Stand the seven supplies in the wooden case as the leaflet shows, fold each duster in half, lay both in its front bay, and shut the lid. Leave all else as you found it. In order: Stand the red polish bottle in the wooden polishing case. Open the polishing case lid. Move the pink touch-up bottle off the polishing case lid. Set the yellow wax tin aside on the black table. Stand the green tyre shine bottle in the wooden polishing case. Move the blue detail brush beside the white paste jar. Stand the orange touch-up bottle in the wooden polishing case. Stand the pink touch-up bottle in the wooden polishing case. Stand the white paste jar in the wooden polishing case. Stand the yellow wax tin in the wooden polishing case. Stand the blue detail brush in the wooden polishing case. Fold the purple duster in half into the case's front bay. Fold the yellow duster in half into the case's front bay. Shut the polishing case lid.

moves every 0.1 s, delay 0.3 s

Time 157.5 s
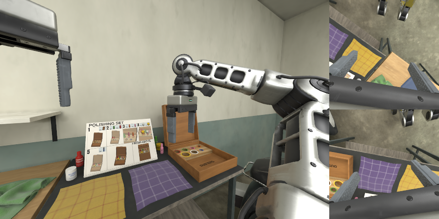C505 R517533335500600500438500422110e579503309 L452505281500600500438500422110e449485218 E449505

hold
R500498500 L500498500
R500491500e500491500 L500491500e500491500
R500483500e500482500 L500483500e500482499
R500477500e500478500 L500477500e501479501
R500475500e499478499 L500475500e508479502
R500477500e499478499 L500477500e508478501
R500480500e500480500 L500479500e502479500
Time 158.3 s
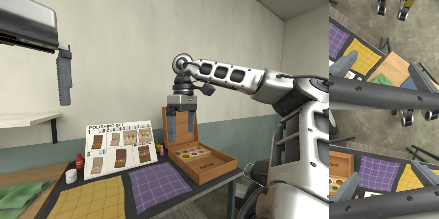C505 R517531335500600500437500422110e579504309 L452504281500600500438500422110e450487219 E449505

R500480500e500480500 L500480500e501479500
R500480500e500480500 L500480500e500480500
R500484500e501482501 L500484500e491481499
R500492500e502489502 L500493500e490487497
Le496495498
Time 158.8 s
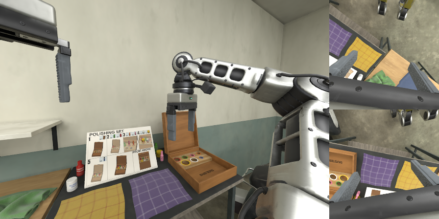C505 R517531335500600500437500422110e578503309 L452504281500600500438500422110e452486219 E449505

L500500500
hold
hold
E500501
R500500500 E508514
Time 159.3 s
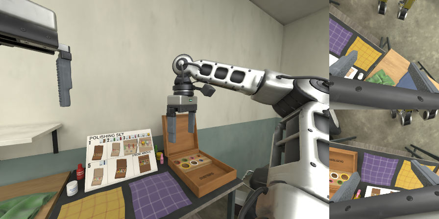C505 R517532335500600500437500422110e579503309 L452505281500600501438500422110e449485218 E449505

E523538
E538562
E542570
E532554
hold
hold
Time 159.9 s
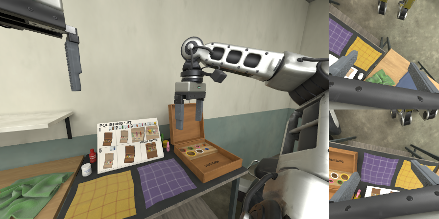C514 R528528332500600500430500429110e587498300 L458501285500600500430500429110e449481223 E455515

hold
hold
hold
hold
hold
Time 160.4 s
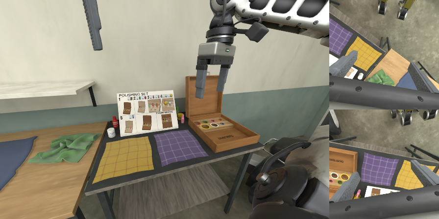C523 R538524329500600500424500436110e594495292 L464497289500600500424500435110e449477228 E460523

B500500497
B500500492
B500500484
B500500476
R501500500 B500500468
B500500461
L501500500 B500500454
B500500448
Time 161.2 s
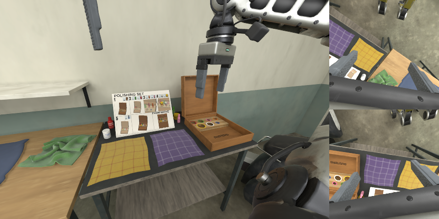C523 R538524329500600500424500436110e594495292 L464497289500600500424500435110e449477228 E460523

B500500442
R501500500 B500500437
B500500432
B500500428
B500500425
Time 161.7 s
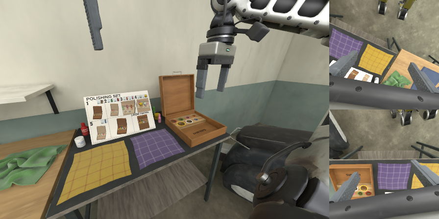C523 R538524329500600500424500436110e594495292 L464497289500600500424500435110e449477228 E460523

L500500501 B500500422
B500500420
L501500500 B500500419
B500500418
B500500418
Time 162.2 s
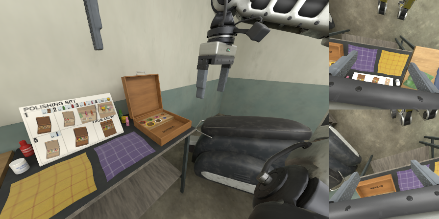C523 R538524329500600500424500436110e596495289 L464497289500600500424500435110e449477230 E460523

B500500419
B501500421
B501500424
B500500427
B500500431
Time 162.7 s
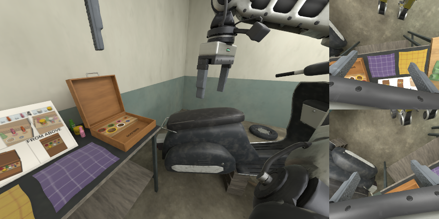C523 R538524329500600500424500436110e596495289 L464497289500600500424500435110e449477230 E460523

B500500435
L499500500 B500500440
B500500446
B500500452
B500500459
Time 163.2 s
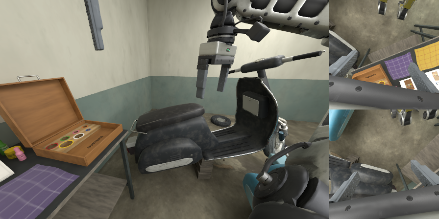C523 R538524329500600500424500436110e594495292 L464497289500600500424500435110e449477228 E460523

R499500500 B500500466
B500500473
L499500500 B500500480
B500500488
R499500500 L499500499
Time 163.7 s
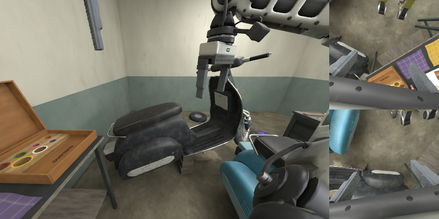C523 R538524329500600500424500436110e595495291 L464497289500600500424500435110e449477228 E460523

B506500500
B516500500
B527500500
B537500500
B545500500
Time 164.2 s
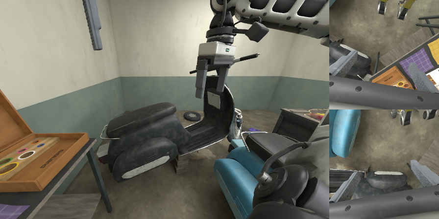C523 R538524330500600500424500436110e593495293 L464497289500600501424500435110e447477229 E460523

B552500500
B558500500
B562500499
B565500499
B566500500
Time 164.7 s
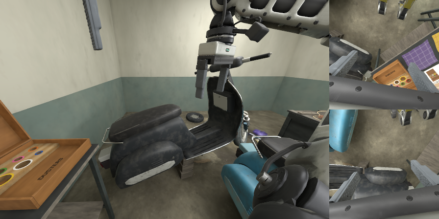C523 R538524329500600500424500436110e591495294 L464497289500600501424500435110e446477230 E460523

B566500500
B563500500
B559500500
B553500500
B546500500
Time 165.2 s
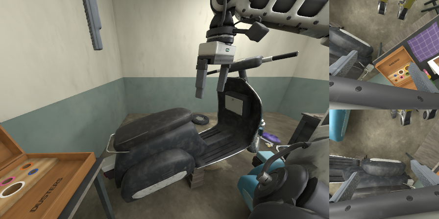C523 R538524329500600500424500436110e594495291 L464497289500600500424500435110e449477227 E460523

B538500500
B529500500
B518500500
L501499499 B508500500
B502500507
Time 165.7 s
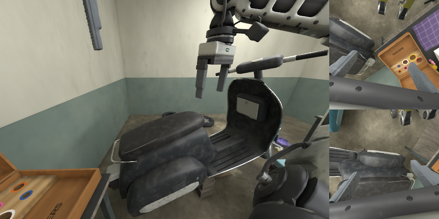C523 R538524329500600499424500436110e593495292 L464497289500600500424500435110e448477228 E460523

B500500521
R499500500 B500500538
L498500500 B501500552
R499500500 B501500561
R499500500 B501500565
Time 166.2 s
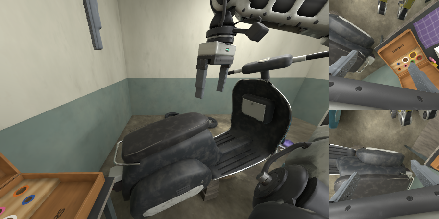C523 R538524329500600500424500436110e592495293 L464497289500600500424500435110e448477227 E460523

B501500563
B501500556
B501500545
B501500530
R501500500 B501500513
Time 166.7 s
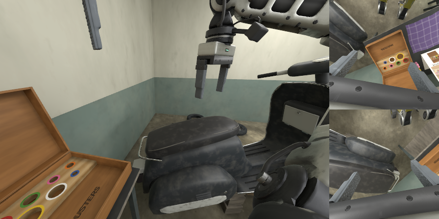C523 R538524329500600500424500436110e594494292 L463497289500600500424501435110e449477227 E460523

R502500500 L501500501
hold
hold
hold
E502500
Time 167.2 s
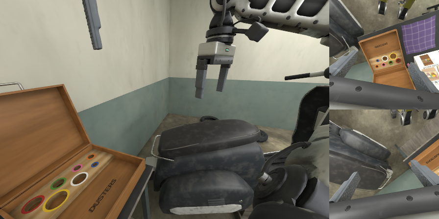C523 R538524329500600500424500436110e594495292 L464497289500600500424500435110e449477228 E460523

E515502
E542506
E576510
E607514
E628517
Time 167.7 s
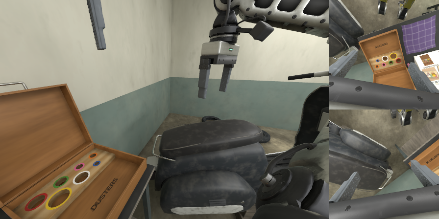C524 R548524325500600500417500444110e600494282 L470497293500600500418500443110e449477233 E466524

E635518
E626517
E603514
E569509
hold
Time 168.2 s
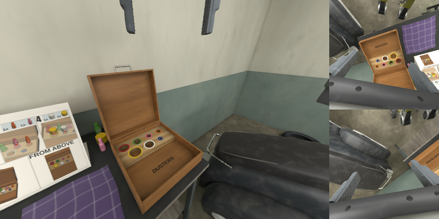C529 R601522275500600500400500508110e615492209 L520494298500600500400500507110e467475265 E504529

hold
hold
hold
hold
hold
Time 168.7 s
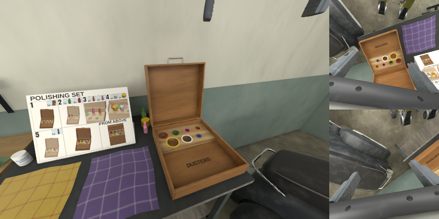C530 R609521256500600500403500525110e610492189 L533494294500600500403500525110e474474271 E515530

L498501500500499500460
L489508502499496498460
L477516505498492496467
L466523508497489494500
L461528508496486493500
L459529508495485492500
L458530508495486492500e437515515
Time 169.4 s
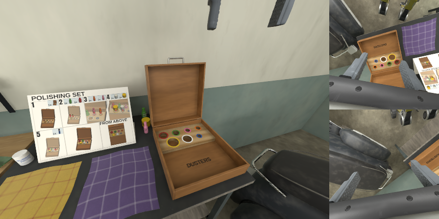C530 R609521256500600500403500525110e610492189 L526499296504600498401505517063e458471274 E515530

L458530509496486493500e439523517
L459529509496485493500e442529515
L459528508496485493500
L458529508496486493500e447535502
L458529507496486493500e449541499
